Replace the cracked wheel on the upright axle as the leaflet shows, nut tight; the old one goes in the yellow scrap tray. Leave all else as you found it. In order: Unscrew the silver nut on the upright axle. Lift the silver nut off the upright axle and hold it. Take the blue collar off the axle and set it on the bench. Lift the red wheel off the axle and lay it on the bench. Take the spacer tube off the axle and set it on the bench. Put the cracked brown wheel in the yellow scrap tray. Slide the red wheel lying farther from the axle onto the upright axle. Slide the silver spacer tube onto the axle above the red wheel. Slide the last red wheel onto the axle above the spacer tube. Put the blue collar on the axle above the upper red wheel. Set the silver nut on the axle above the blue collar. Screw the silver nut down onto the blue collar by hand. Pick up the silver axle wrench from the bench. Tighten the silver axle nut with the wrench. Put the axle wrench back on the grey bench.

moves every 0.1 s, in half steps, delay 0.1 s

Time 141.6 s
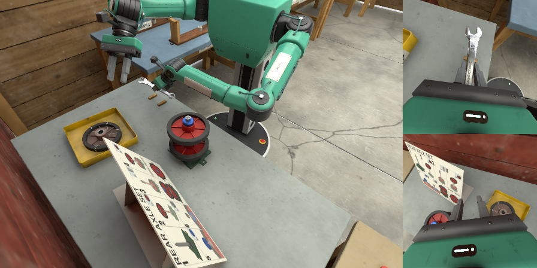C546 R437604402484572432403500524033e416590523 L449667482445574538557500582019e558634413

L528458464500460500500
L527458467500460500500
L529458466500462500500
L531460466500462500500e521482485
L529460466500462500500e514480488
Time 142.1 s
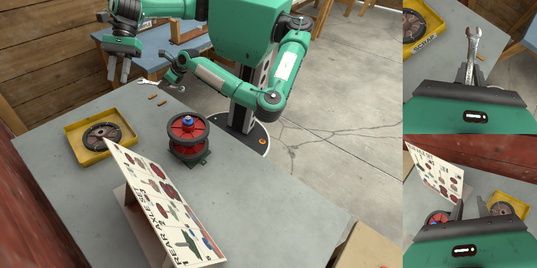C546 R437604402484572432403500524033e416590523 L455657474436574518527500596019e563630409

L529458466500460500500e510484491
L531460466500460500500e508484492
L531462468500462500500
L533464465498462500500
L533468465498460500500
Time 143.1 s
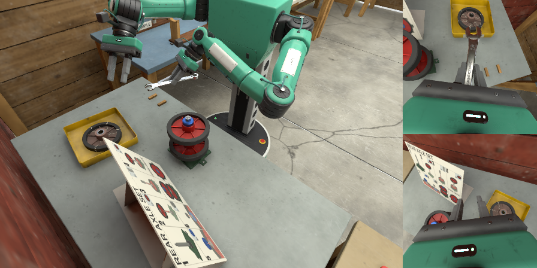C546 R437604402484572432403500524033e416590523 L472640455440574471456499590019e566622406

L538484468498462500500e501478496
L538488470498460499500e502450489
L538488470500460498500e500428492
L540488470500460498500e502422493
Re501502498 L540486470500460500500e507422494
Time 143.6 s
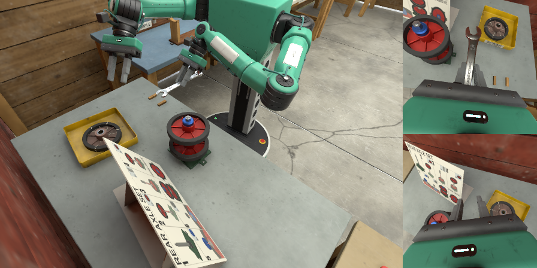C546 R437604402484572433403500524033e416590523 L481637447454574452428500569019e566612404

L540486470500462500500e508424498
L540486470500460500500e508424500
L539488472500462500500e507428504
L536498471500462498500e505442505
L532510470500464498500e503458505
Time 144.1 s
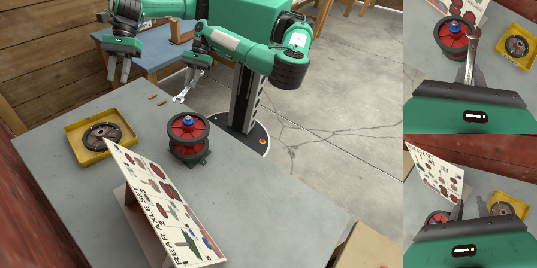C546 R437604402484572433403500524033e416590523 L491634439473574439408499539019e568592404

L521526474500472500500e499470506
L508532482500484500500e499478504
L504522491500492500500e499490502
hold
hold
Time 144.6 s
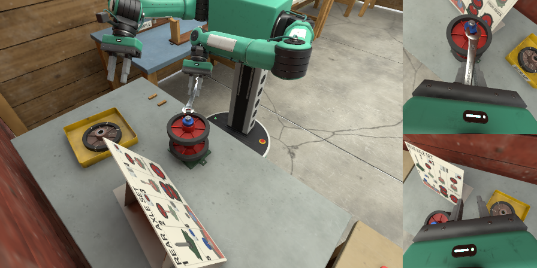C546 R437604402484572433403500524033e416590523 L495641434485575435402500522019e568584405

hold
L500498500
L500502498
L501506498e502494500
L503506495e502490501
L502504493e504488501
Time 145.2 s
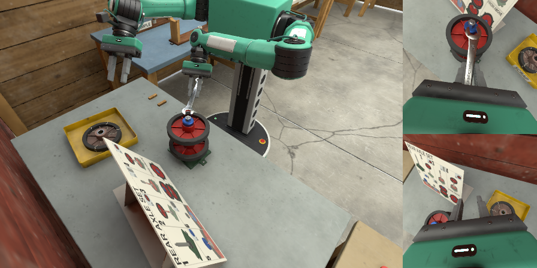C546 R437604402484572433403500524033e416590523 L494642433485574435402500522019e568584405

L502502493e506486501
L504498491e508486500
L502496491e510490498
L502498489
L502498489
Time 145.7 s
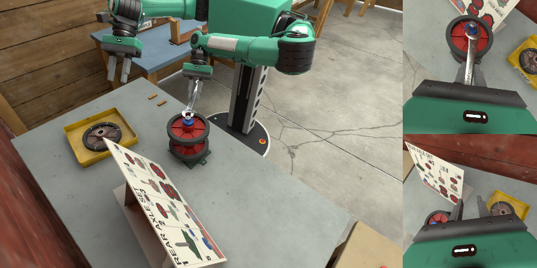C546 R437604402484572432403500524033e416590523 L494642430485575435402500522019e569580406

L500498492498498500500
L498498492
L500498492
L502498489500502500500
L503498487500504502500
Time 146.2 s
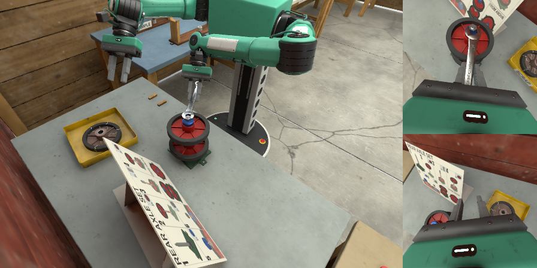C546 R437604402484572432403500524033e416590523 L494642428486574435402500521019e570580405

L505498486500506502500
L504498493
L501496496
L499496496498500500500
hold
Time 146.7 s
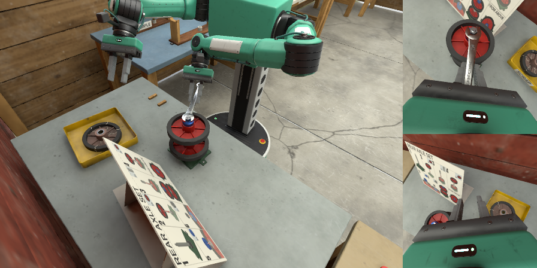C546 R437604402484572432403500524033e416590523 L495643426484575436403500523019e573580404

hold
hold
hold
L505496495498508500500
L513496495498516500500
L520498491498524500500
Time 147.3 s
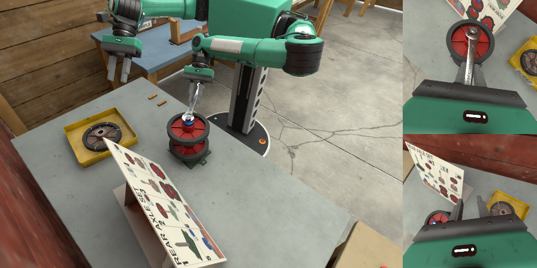C546 R437604402484572432403500524033e416590523 L496642425483575436403500526019e574580404

L524498488498530500500
L527498485499532502500
L529498483500534502500
L528498481500536500500e589504487
L526498479500536500500e590506490
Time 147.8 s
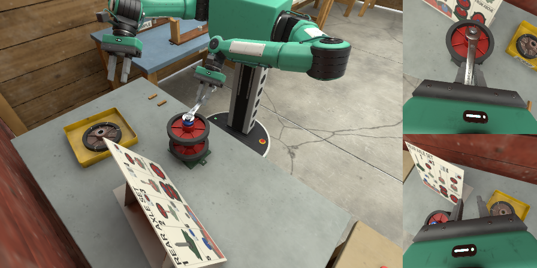C546 R437604402484572432403500524033e416590523 L502642423465575444415499553019e591581400

L526498479498534500500e587508495
L523498478498534500500e590512497
L523498476498534500500e591514501
L521498474498534500500e584510506
L520500472498534500500
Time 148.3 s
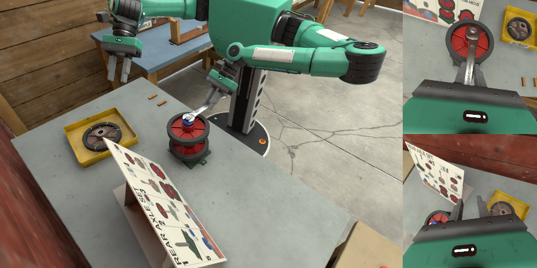C546 R437604402484572432403500524033e416590523 L509642418447574459439499579019e619583399

L518500471498536500500
L517500469498536500500
L515500468498536500500
L512500466498536500500
L510500465498536500500
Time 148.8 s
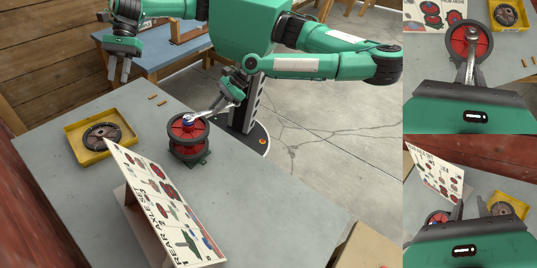C546 R437604402484572432403500524033e417590523 L512642411437575479467499594020e637586403

L507500461498536500500e530498511
L505500462498536500500
L502500458496538501500
L500500459496538501500
L496500460496534501500
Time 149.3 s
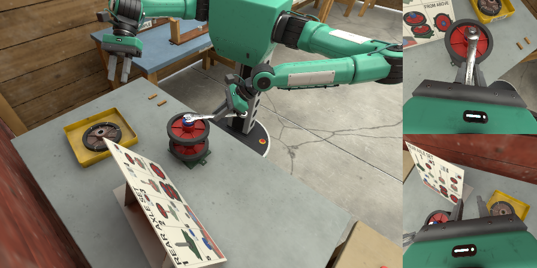C546 R437604402484572432403500524033e417590523 L514642404434575498496499600020e642587405

L493498463497532503500
L492498467497526503500
L491498471497522503500
hold
L492498483497506503500
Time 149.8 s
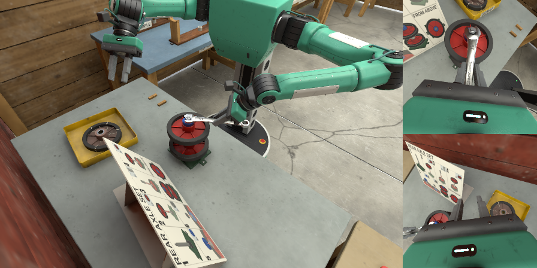C546 R438604402484572432403500524033e417590523 L514642399435575514519498598020e642591404

hold
hold
hold
L490498486497506503500
L489498482497510503500
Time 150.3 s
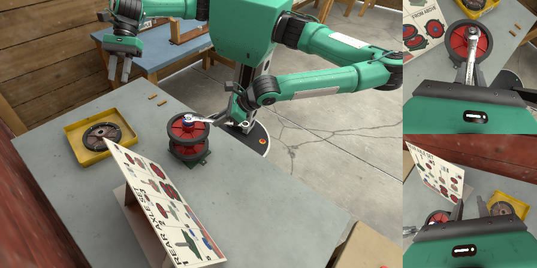C546 R438604402484572432403500524033e417590523 L514642399435575515520498598020e641592403

L489498478497512503500
L488498476497514503500
L487498479497514503500
L487498479497512503500
L487498479495512503500
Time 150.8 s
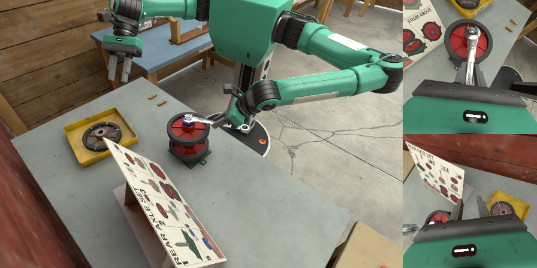C546 R438604402484572432403500524033e417590523 L514642396437575522531498595020e639594402

L485498479495514503500
L485498479497514503500e475502492
L484498477497512503500e478498493
L484498477497512503500
L482498478495512503500
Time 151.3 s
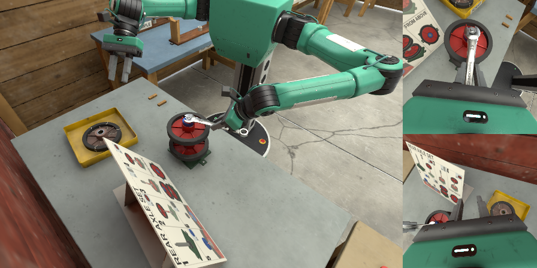C546 R438604402484572432403500524033e417590523 L513642394440575528540498591020e636594401

L482498478495512505500
L481498480497512505500
L481498480497514503500
L480498478495512503500
L478498478495512505500
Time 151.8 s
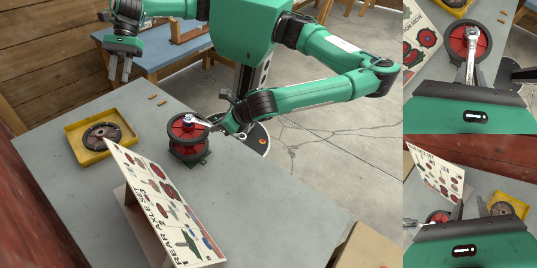C546 R438604402484572432403500524033e417590523 L512642391444575535551498586020e631596400

L479498480497512505500
L479498480497512505500
L477498481495512505500
L477498481495512505500
L477498481497512505500
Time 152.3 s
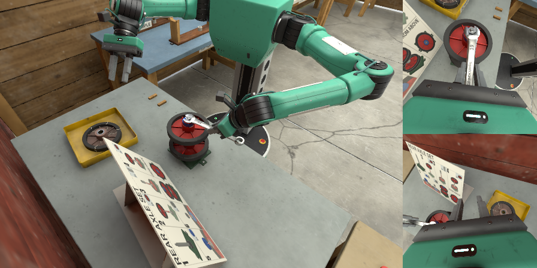C546 R438604402484572432403500524033e417590523 L511643389447575541559498581020e627597399

L475498481497512505500
L475498481495512505500
L498500500500498500500
hold
hold
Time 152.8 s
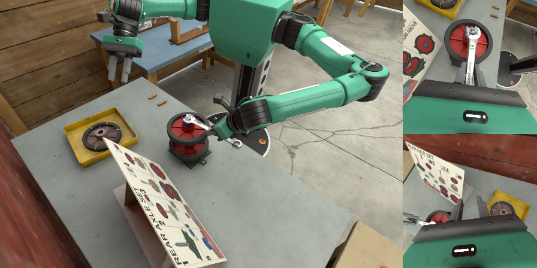C546 R437605402484572433403500524033e417591523 L510643388449574544562497578019e625598398

hold
hold
hold
L496496509496500501500
L499494513493498504500
